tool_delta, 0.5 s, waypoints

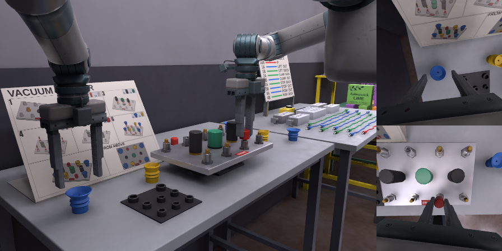R 175 223 940, 1 100 1, 78 -1 62, 30. L -243 257 654, 0 100 0, 68 -1 74, 80. Base. Camera 340, 0 21 98, 100 0 0

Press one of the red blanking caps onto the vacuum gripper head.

R500501500500500500489 L499493509501500500500 B500500500
